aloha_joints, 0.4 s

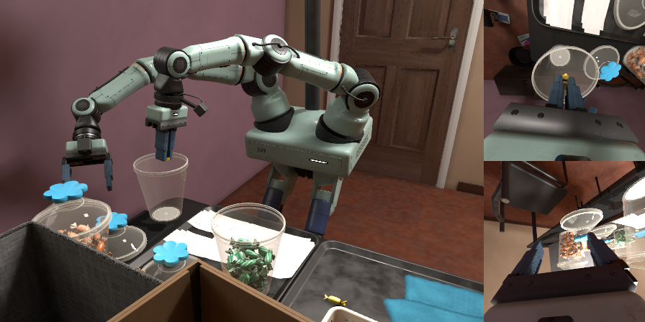R joints 21 53 -1 47 41 54 -94, 606 -295 98, 54 54 -64, -71 70 -1, 86. L joints -54 73 -66 39 -138 -77 106, 482 -152 168, 15 -9 -98, 99 -2 15, 11. Torso joints 278. Camera 1146 466 522, -79 -47 -39, -51 86 -1
[-0.935, 1.282, -1.158, 0.676, -2.406, -1.352, 1.847, 0.11, 0.358, 0.931, -0.011, 0.818, 0.721, 0.936, -1.645, 0.91, 0.278]

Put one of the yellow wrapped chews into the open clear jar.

[-0.885, 1.378, -1.133, 0.669, -2.370, -1.254, 1.829, 0.09, 0.358, 0.932, -0.011, 0.817, 0.721, 0.936, -1.644, 0.91, 0.278]
